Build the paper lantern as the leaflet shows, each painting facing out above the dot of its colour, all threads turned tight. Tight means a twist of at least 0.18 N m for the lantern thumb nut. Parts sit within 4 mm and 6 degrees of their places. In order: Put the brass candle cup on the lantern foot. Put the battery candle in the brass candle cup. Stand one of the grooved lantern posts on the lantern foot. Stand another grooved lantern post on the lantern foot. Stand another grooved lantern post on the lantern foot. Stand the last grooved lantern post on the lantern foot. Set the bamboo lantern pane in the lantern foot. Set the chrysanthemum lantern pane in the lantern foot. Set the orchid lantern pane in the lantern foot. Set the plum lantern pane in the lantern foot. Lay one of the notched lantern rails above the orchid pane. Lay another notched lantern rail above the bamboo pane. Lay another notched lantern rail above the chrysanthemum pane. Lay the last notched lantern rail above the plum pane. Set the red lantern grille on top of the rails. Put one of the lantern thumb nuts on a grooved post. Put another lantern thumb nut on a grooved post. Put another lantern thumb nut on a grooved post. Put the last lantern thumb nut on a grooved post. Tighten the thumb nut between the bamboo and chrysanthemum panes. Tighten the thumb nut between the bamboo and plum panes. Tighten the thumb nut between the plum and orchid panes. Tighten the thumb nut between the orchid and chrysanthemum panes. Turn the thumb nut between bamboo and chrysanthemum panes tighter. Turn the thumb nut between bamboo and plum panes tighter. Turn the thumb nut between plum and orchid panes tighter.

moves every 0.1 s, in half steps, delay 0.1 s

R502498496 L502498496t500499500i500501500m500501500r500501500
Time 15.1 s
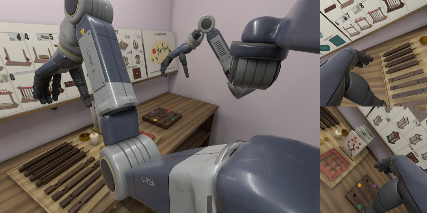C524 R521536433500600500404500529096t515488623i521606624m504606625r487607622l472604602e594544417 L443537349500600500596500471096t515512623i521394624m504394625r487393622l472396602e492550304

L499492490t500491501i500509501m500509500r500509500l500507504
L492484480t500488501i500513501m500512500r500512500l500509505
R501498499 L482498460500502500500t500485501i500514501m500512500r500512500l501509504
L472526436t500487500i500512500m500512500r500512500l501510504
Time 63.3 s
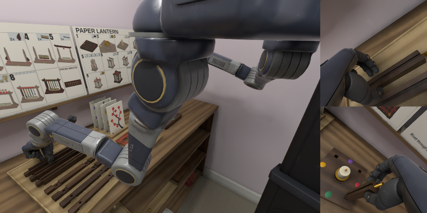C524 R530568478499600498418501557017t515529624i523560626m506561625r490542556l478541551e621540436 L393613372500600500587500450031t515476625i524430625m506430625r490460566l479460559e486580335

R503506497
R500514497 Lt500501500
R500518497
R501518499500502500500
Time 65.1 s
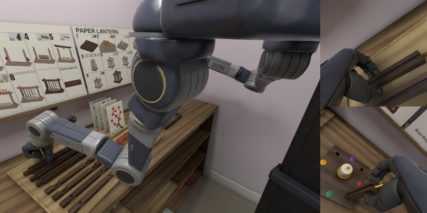C524 R530573478499600498418501558031t515522624i524568626m506568625r490541557l478541552e621543435 L393613372500600500587500450021t515472624i524437626m506436625r490460566l479460559e486580335

Rl500500503 Lt502485496i499505498m500508498r500500497l500500497
Rt500499500i500501500r500500502l500500503 Lt502481495i499508498m499509497
Rr500500502l500500502 Lt502483495r500500497
Rr500500502 Lr500500497l501499498
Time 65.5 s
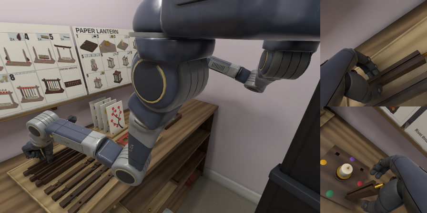C524 R530573478499600498418501558056t515511624i524582626m506582625r490540562l478540557e621543435 L393613372500600500587500450017t515470624i523438625m506437625r490460563l479460557e486580335

Rr500500502 Li499508497m500509496l501499498
R501494499r500500502l501500501 Lr500500497l500499498
R501474499r500500502e498480510
R499450496e496468517 L501494499t501483495i499507498r500499497l500500498
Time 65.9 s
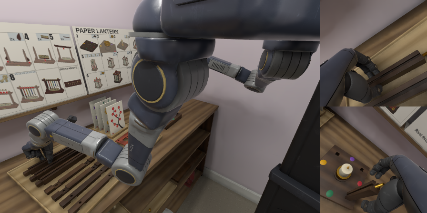C524 R530573478499600498419501558056t515511624i524582626m506582625r490540565l478540559e621543435 L393613372500600500587500450017t515470624i523438625m506438625r490460560l479459555e486580335

R488428490494504500500e482458525 L501472499
R475416482489510499500e466448531 L503446500503500500500r500499498l500499498
R460424471482516498500 L521428508508496500500
R449440462476522498500 L543422517514494503500
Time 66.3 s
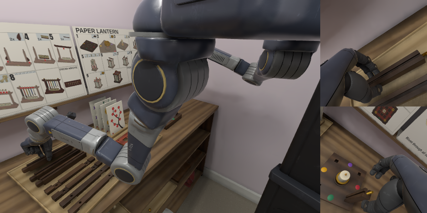C524 R526556475499600492422504562056t515511625i524582626m506582625r490540566l479540559e615531441 L393605373499600502587501451017t515470624i523438625m506438625r490459557l478459552e486579336

R444448459473524497500 L563428527520492504500r499499499l500500499
R445454458473522497500 L575438532524490502500
R445456458475522499500e434460514 L581442532525488504500
R445458461476522498500 L582446533525488504500
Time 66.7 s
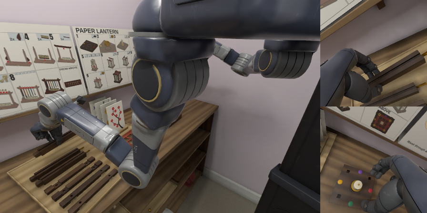C524 R515547467499597475432518571056t515511625i524582626m506582625r490540566l479540559e604525445 L405591378496599515590510457017t515470624i523438625m506438625r490458556l478458551e492581334

R445460461476522498500 L581446535525488504500
R445462458475522499500 L581446535525488504500
R445466458473522497500 L581450535527490503500
R447470459473522497500 L581452535527490503500
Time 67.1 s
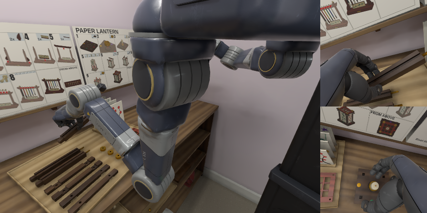C524 R502538458494590457445533577056t515511625i524582626m506582625r490540566l479540559e590518446 L423579387490594532593520468017t515470624i523438625m506438625r490458556l478458551e502585326

R447470459475524499500e442476490 L583454535527488503500
R447470459475524499500e445474488 L586456538527488503500e520502463
R449472460476522498500 L586458538527488505500e513504469
R452476462479520498500 L586460538528488504500
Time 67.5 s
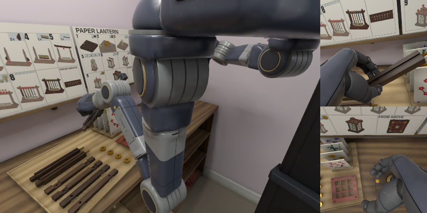C524 R490531448487580441459549577056t515511625i524582626m506582625r490540566l479540559e577512444 L440569395484585550594528482017t515470624i523438625m506438625r490458556l478458551e508585317

R462480470483516499500 L587460539528488504500
R474486478486510499500 L586464538528488504500
R489490488 L585464536528488504500
R499496496499502501500 L578466535525488504500
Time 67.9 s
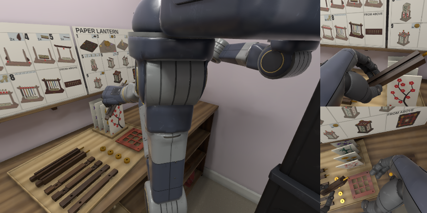C524 R480526441480571432469561573056t515511625i524582626m506582625r490540566l479540559e567510441 L461559406475571566594534499017t515470624i523438625m506438625r490458556l478458551e508586314

L563472527520492504500
L544480519513494502500
L522490509508496500500
L507496502
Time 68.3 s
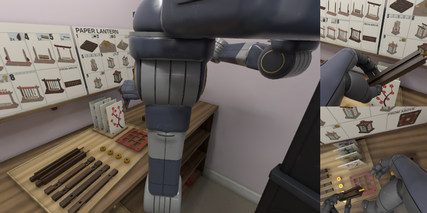C524 R480526441480571432469561573056t515511625i524582626m506582625r490540566l479540559e568510441 L473554411469562572593536509017t515470624i523438625m506438625r490458556l478458551e508586318

hold
hold
R503514486499500501500t500504500i500497500m500496500
R503530473497502503500t500505500i500496500m500495500
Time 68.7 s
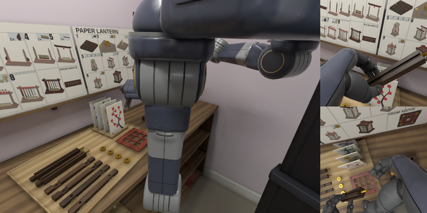C524 R480526441480571432469561573056t515511625i524582626m506582625r490540566l479540559e568510441 L473553412469560573593536510017t515470624i523438625m506438625r490458556l478458551e508586318

R497538464t500505500i500495500m500495500
R492538461t500504500i500494500m500495500
R489532464t500504500i500494500m500495500
R491526470t500504500i500493500m500495500e499512499
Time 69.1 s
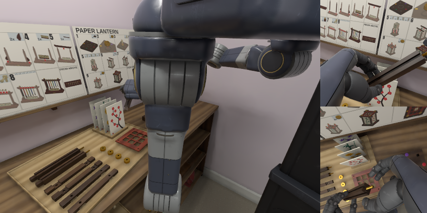C524 R480534435478570432469562572045t515517625i524576626m506576625r490540566l479540559e569517441 L474553412469561573593536510017t515470624i523438625m506438625r490458556l478458551e508586318

R495518477t500504500i500493500m500495500 Lt500484495m499509496r500499500
R498512486t500504500i500493500m500495500
R500506492t500505500i500493500m500495500
Rt500505500i500493500m500495500
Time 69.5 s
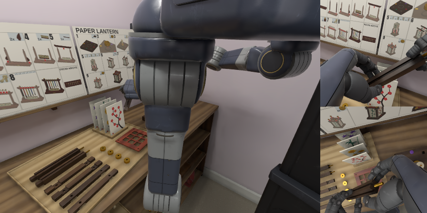C524 R478538430478570432469562572032t515521625i524567626m506570625r490540566l479540559e569519441 L473553412469561573593536510017t514470624i523438625m506438625r490458556l478458551e508586319

Rt500505500i500493500m500495500
Rt500505500i500493499m500495500
Rt500506500i500497499m500495500
Rt500501500m500495500
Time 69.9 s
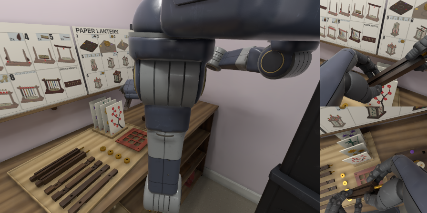C524 R478539430478570432469562572021t515526625i524560626m506563626r490540566l479540559e569519441 L473553412469560573593536510017t514470624i523438625m506438625r490457556l478458551e508586319

Rm500495500
Rt500507498i499495499m500498499
Rt501516496i499493498m500497498r500500498l500500499
Rt502522494i498491497m500494496r500500497l500500497
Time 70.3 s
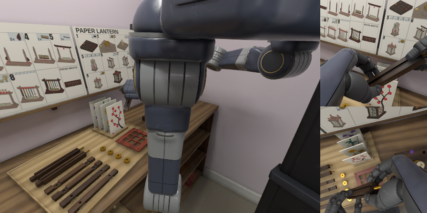C524 R478539430478570432469562572019t515526625i524560626m506560626r490540566l479540559e569519441 L473553412469560573593536510017t514470624i523438625m506438625r490457556l478458551e508586319

Ri498490496m500492496r500500497
Ri498489496r500500497l501500498
Rr500500497l501501498
Rl501501498 Lt501488496i500505498m500507497
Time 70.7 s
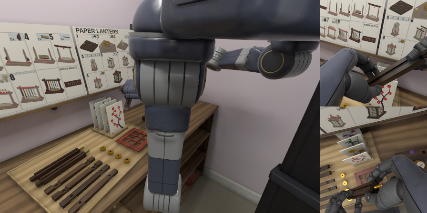C524 R478539430478570432469562572017t515528625i524560626m507560625r490540562l479540556e569519441 L473553412469560573593536510017t514470624i523438625m506438625r490457556l478458551e508586319

Rr500500497l500500498 Lt500496499i500502499m500502499
Rl500500498 Lt500501500i500499500m500499500
Rr500501497l500500498 Lt500502500i500498500m500498500
Lt500503500i500496500m500497500
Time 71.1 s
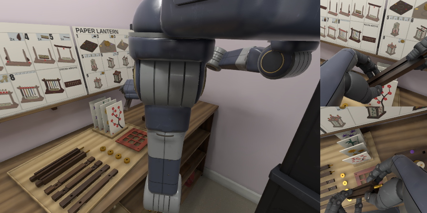C524 R478539430478570432469562572017t515528625i525560626m507560625r490540559l479540554e569519441 L473553412469560573593536510019t514471624i524438625m506437625r490457556l478458551e508586319

Rl500501498 Lt500503500i500496500m500496500
Lt500505500i500493500m500493500r500501502l501502502
Rt503519494r500501499 Lt501504500r500502506l501502505
Lr500502506l500501504
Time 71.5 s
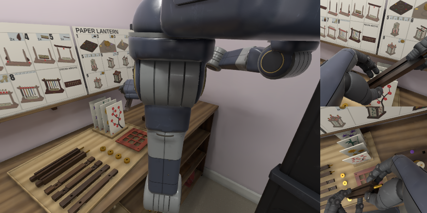C524 R478539430478570432469562572017t515528625i525560626m507560625r490541557l478541551e569519441 L473553412469561573593536510028t514475624i524432625m506432625r490458557l478459551e508586319

Lr500500502l500501502
Rr499501499 Lr500500502l500500502
Lr500500502
L503496494
L508484479r500500502l501500502
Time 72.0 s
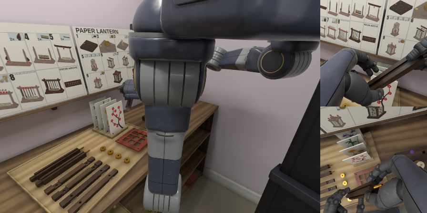C524 R478539430478570432469562572016t515528625i525560626m507560625r490542556l478541551e569519441 L473553412469561573593536510034t515478624i524429625m506429625r490459563l478461557e508586319

R503496500 L510472461497502500500r500500502
R508486512506496500500 L487482444487506498500r500500502
R514476528511490501500 L456500434478510496500l500500501
R519476548517484501500 L433520442475512496500
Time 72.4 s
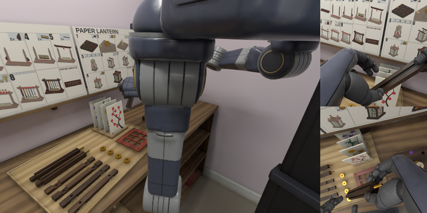C524 R479538431479571432468560573016t515528625i525560626m507560625r490542556l478541551e569519441 L473550404471564571593535507034t515478624i524429625m506429625r490459565l479461559e508586316

R526482561523480501500 L420534454473512495500
R530484568525478501500 L417540460472512496500
R531486569527478503500 L418542461472512496500
R530488568525478504500 L418544461472512496500
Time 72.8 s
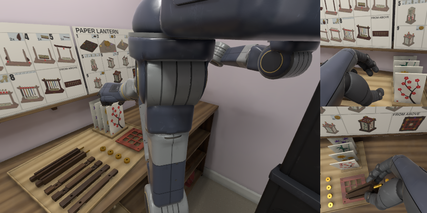C524 R484534444488581442458548576016t515528625i525560626m507560625r490542556l478541551e572514443 L457557393480578559594532491034t515478624i524429625m506429625r490459566l478461559e509586311

R531492566527480503500e528484510 L420544462472514496500
R531500566525480501500e529488508 L421548464472514496500
R531512566525478501500 L421550464472512496500
R531526566527478503500 L422554465472512496500
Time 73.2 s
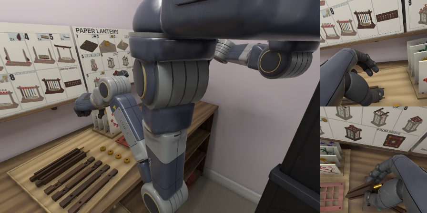C524 R491533460495590458444532576016t515528625i525560626m507560625r490542556l478541551e578511445 L439568384488590543594525475034t515478624i524429625m506429625r490459566l478461559e508586318

R531536566527478503500t504519494r500501500 L424556467475512496500
R531544566525478501500 L425556466475512496500
R533550565525478501500 L425556463473510497500
R533554565527478503500e537532502 L425556466473510497500
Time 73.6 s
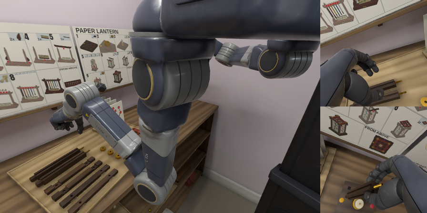C524 R498542478500597478430516569016t516529625i525560626m507560625r490543556l478541551e587517446 L420582376495597522591513461034t515478624i524429625m506429625r490459566l478461559e500584329

R531556564527478503500e533532500 L426558467475512496500
R529558558524482502500e526534498 L433560469476510498500
R525560548520484501500e524536494 L446562474480508499500
R516554529513490502500 L468556483489506499500
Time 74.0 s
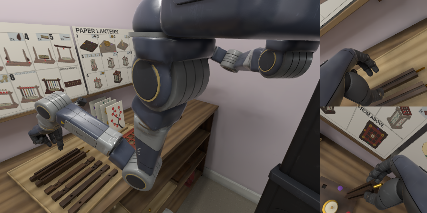C524 R504554491500600494421504561016t516529625i525560626m507560625r490543556l478541551e593523446 L406594369499600506588503453034t515478624i524429625m506429625r490459566l478461559e493582333

R505542509 L489544494496502501500
R501522499 L500526497
hold
hold
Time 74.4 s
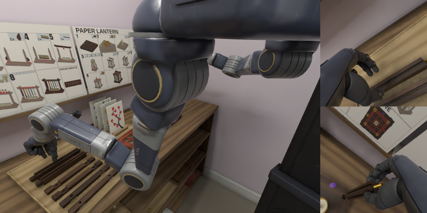C524 R506563495500600500418500557016t516529625i525560626m507560625r490543556l478541551e595528444 L401604367500600500587500450034t515478624i524429625m506429625r490459566l478461559e492582333

hold
hold
R499504499499498499500 L501512501499500499500i500499500
R499510499496494498500 L503524500t500495499i500501500m500502499
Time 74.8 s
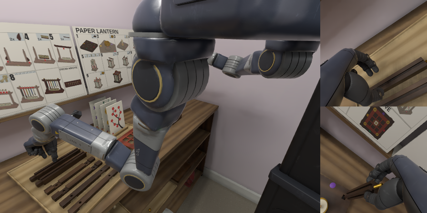C524 R506563495500600500418500557016t516529625i525560626m507560625r490543556l478541551e594528444 L401604367499600500587501451034t515478624i524429625m506429625r490459566l478461559e492582333

R499514499496496498500 L503530500t500498500m500501500
R501514499 L501528499t500495499m500502500
R500510497 L501524499t501490498i499504499m500505499r500500497l501500498
R501506499 L501518499t500499500i500500501m501500500r500501500l501500500
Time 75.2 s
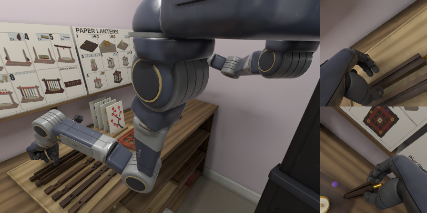C524 R505566495501600497417502555016t516529625i525560626m507560625r490543556l478541551e593529444 L402610367500600500587500450030t515475624i524430625m506430625r490459566l478461559e494582332

R501502499 Lt500504501i500500501r500500501
Rt502519494m499493497 L501502499
Ll500500501
hold
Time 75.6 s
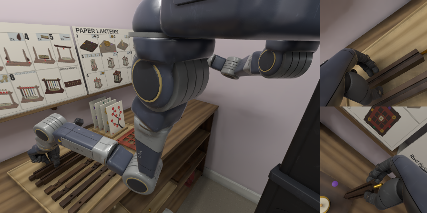C524 R505567495501600497417502555016t516529625i525560626m507560625r490543556l478541551e593530444 L402612367500600500587500451030t515475624i523430626m507430625r490460566l479461559e494583331

hold
R502500496
R502502496
R500504497
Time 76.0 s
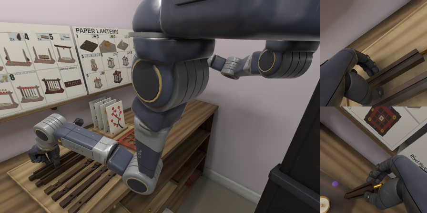C524 R505568495501600497417502555016t516529625i525560626m506560625r490543556l478541551e593530444 L402612367500600500587500451030t515475624i523431626m507430625r490459566l479461560e494583331

R501506499 Lt500502501
R501512499
R501518499
R500518497 Lt500501500
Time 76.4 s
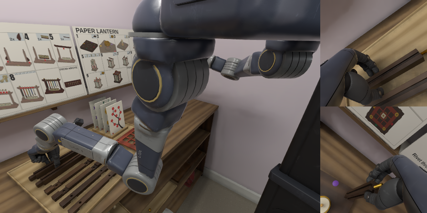C524 R505570495501600497417502555016t516529625i525560626m506560625r490543556l478541551e593531444 L402612367500600500587500451031t515477625i523431626m507430625r490459566l479461560e494583331

R502516496
R503508497 Lt500500499
hold
R501500499
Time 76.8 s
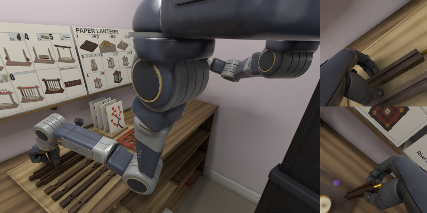C524 R505573495501600498417502555016t516529625i525560626m506560625r490543556l478541551e593533443 L402612367500600500587500451031t515476624i523431626m507430625r490459566l479461560e494583331

hold
Rt501514496i498492497m499495498 Lt500497500i500505499m500503500
Rt500505499i499497499m500498499 Lt500496501i500506500m500504501
Rt500499500i500501500m500501500 Lt500496500i500505500m500504500
Rt500498500i500502500m500502500 Lt500496500i500499500m500505500
Rt500497500i500503500m500503500 Lt500495500m500505500
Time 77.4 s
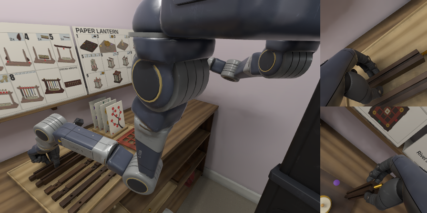C524 R505573495501600497417502555019t515527625i524561626m506561625r490543556l478541551e593533443 L402613367500600500587500451023t515473625i524435626m507434625r490459566l479461560e494583331

Rt501496500i500504500m500504500 Li500498500m500505500
Rt500490500i500513500m500512500r500498503l500500503 Lt500498499i500502500m499501499
Rt500485499i500519499m500519500r500497504l500499503 Lt500492497i500506499m499504498r500500498l500500498
Rt500489499r500498506l501498506 Lt501485495i499508498m499507496r500500497
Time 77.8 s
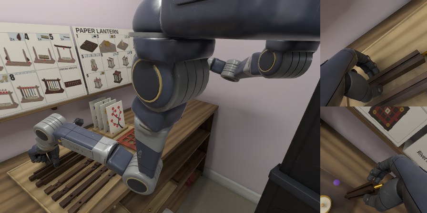C524 R505573495501600497417502555030t516522625i524567626m506567625r490542557l478541552e593533443 L402612367500600500587500451021t515471625i524434625m507436626r490459566l479461560e494583331

Rt500495500i499508500l500499503 Lt501484495i499508498m500508497r500500497l501500497
Rm500502500l500500503 Lm500509497r500500497
Rr500500502l500500502 Lr500500497l501499497
Rr500500502 Lr500500497
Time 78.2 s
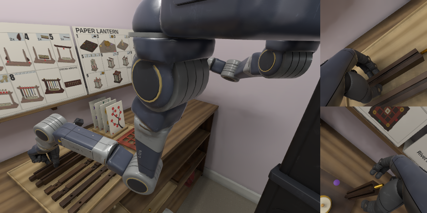C524 R505573495501600497417502555056t515511624i524583626m506582625r490540563l478540557e593533443 L402613367500600500587500451017t515469624i524437625m506437625r490460563l479461557e494583331

Rr500500502 Lr500500497l500500498
R501494499r500500502l501500501 Lr500499497l500500498
R501474499
R502448496500498500500e497470508 L501494499r500499498l500499498
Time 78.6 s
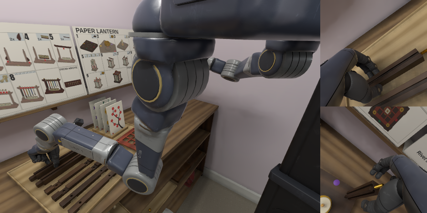C524 R505573495501600497417502555056t515511625i523583626m506582625r490540565l478540558e593533443 L402613367500600500587500451017t515469624i524437625m507437625r490459559l479460554e494583331

R499424484500494503500l500499501e501464510 L501470499
R498412472498488507500e505466509 L504444502501500499500
R498416456497478511500 L521428516505504493500r500499499l500499499
R497426443495472513500 L540422534509508483500
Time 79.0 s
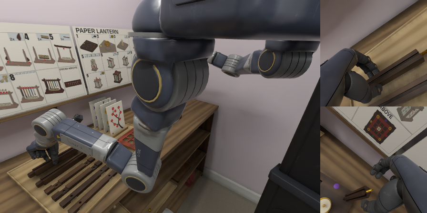C524 R505558492499600497414500551056t515512625i523583626m506582625r490540566l479539560e595526445 L402607367501600500587500451017t515469624i524437625m507437625r490459557l478459552e493582332

R494434437494470514500 L557430548512512478500
R494440437495468515500 L565442557515514475500r499499499
R496444439495468515500 L568450560517514471500
R494446437495468515500 L569450561517514471500
